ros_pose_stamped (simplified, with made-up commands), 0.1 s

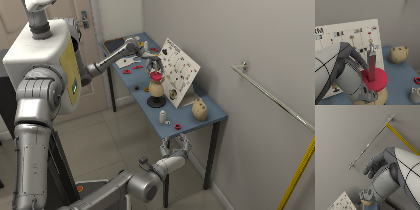R 502 -234 1160, 10 99 -3, 99 -10 4, 37, tips 14 24 134, 26 77 135, 7 77 135, -11 43 71. L 489 434 1008, 15 -52 -84, -95 -31 2, 38, tips 12 -10 134, 17 -79 135, 7 -48 68, -11 -46 60. Base. Camera 385 -935 1916, 6 77 -64, 100 -9 -1
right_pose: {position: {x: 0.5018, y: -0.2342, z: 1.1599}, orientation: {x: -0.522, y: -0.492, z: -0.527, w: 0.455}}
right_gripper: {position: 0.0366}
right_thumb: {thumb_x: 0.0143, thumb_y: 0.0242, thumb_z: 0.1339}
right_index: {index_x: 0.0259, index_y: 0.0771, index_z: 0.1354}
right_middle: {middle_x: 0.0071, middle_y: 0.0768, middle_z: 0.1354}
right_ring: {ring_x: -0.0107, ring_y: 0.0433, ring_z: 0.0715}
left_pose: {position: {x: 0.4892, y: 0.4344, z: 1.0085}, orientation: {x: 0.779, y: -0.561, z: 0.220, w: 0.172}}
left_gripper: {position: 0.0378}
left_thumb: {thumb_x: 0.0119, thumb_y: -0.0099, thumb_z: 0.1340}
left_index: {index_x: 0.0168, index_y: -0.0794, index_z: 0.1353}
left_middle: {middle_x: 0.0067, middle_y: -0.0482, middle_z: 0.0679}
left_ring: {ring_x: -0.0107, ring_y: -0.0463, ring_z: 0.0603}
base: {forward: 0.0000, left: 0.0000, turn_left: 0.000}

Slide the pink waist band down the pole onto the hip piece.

right_pose: {position: {x: 0.5019, y: -0.2341, z: 1.1600}, orientation: {x: -0.522, y: -0.492, z: -0.527, w: 0.456}}
right_gripper: {position: 0.0367}
right_thumb: {thumb_x: 0.0145, thumb_y: 0.0248, thumb_z: 0.1339}
right_index: {index_x: 0.0258, index_y: 0.0774, index_z: 0.1354}
right_ring: {ring_x: -0.0106, ring_y: 0.0433, ring_z: 0.0716}
left_pose: {position: {x: 0.4894, y: 0.4341, z: 0.9798}, orientation: {x: 0.780, y: -0.560, z: 0.220, w: 0.171}}
left_gripper: {position: 0.0230}
left_thumb: {thumb_x: 0.0128, thumb_y: -0.0248, thumb_z: 0.1327}
left_index: {index_x: 0.0181, index_y: -0.0657, index_z: 0.1324}
left_middle: {middle_x: 0.0067, middle_y: -0.0480, middle_z: 0.0677}
left_ring: {ring_x: -0.0107, ring_y: -0.0459, ring_z: 0.0604}
base: {forward: -0.0001, left: 0.0000, turn_left: 0.000}
